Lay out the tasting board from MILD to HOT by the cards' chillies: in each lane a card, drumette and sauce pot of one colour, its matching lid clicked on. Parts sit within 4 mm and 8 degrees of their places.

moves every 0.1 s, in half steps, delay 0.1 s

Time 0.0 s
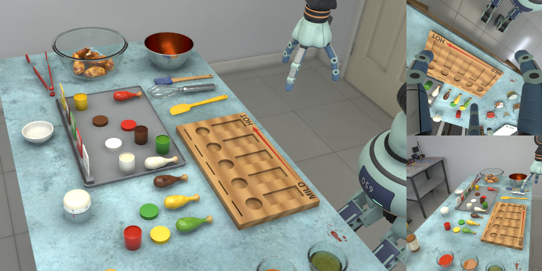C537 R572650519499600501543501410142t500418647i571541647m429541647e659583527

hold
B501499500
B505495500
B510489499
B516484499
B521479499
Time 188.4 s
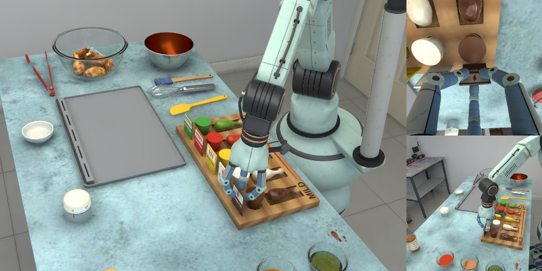C537 R533697456491599495484494402022t500481646i517509647m483510647e569592529

R501458502t500494500i505503500m495503500
R505434507t500482500i515509500m485509500
R511418517t500494500i505503500m496503500
R523426542501498497500t500487500i512507500m489507500
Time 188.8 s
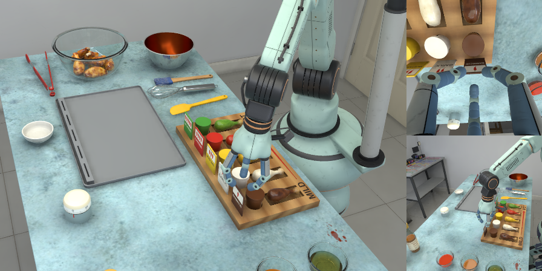C537 R534686457491599495484493402040t500471647i524514647m476514647e570590533

R536442565502498495500t500483500i516509500m484509500
R546460579504498494500
R548474584504496494500
R549480586504496494500
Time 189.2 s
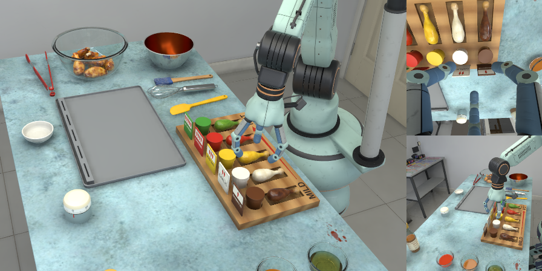C537 R542674471494600496485495401074t500454647i538522647m461522647e577585548

R549482586506498493500
R548482584506498493500i501501500
R544482579504496494500
R533486562
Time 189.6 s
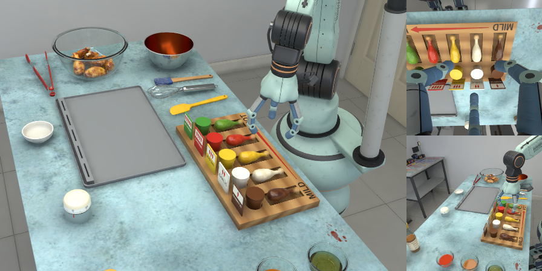C537 R553670489498600498487498401079t500453647i541524647m459524647e585583566

R523492542503498497500
R512498519
hold
hold
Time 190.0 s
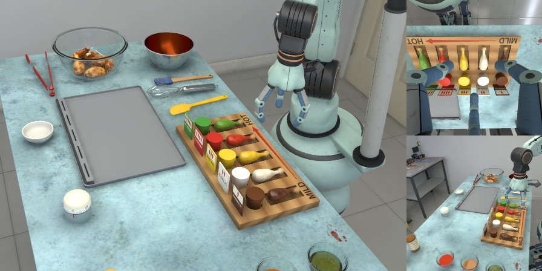C537 R557668497500600499489499401079t500452647i541524647m459524647e590584576

R500500500
hold
hold
hold
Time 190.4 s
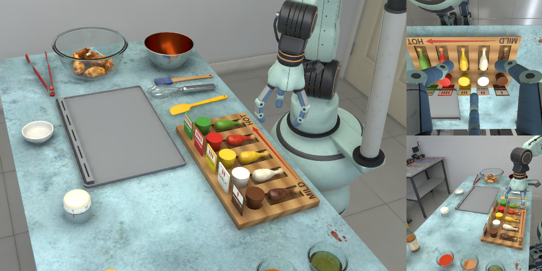C537 R557668497500600500489500401079t500452647i541524647m459524647e590584576

hold
hold
hold
hold
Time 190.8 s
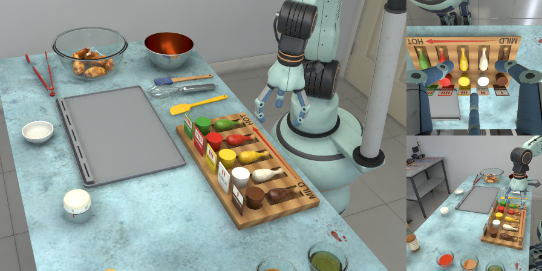C537 R557668497500600500489500401079t500452647i541524647m459524647e590584576

done
